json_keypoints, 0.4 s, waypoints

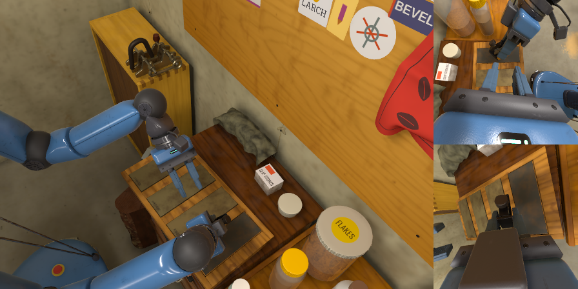R 544 -239 119, 49 37 -79, -1 -90 -43, 30. L 529 -153 206, 4 -65 -76, -99 10 -13, 33. Camera 324 -535 946, 36 49 -79, 82 -57 2
{"right": {"points": [485.2, -283.3, 213.9, 544.1, -216.7, 129.6, 543.5, -261.5, 108.4]}, "left": {"points": [524.5, -75.3, 297.4, 502.9, -150.7, 202.8, 554.8, -156.0, 209.9]}}

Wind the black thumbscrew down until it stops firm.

{"right": {"points": [434.8, -272.5, 220.2, 504.9, -241.4, 127.4, 510.5, -260.6, 127.3]}, "left": {"points": [528.7, -104.5, 300.1, 496.7, -183.3, 211.5, 548.0, -178.4, 203.9]}}
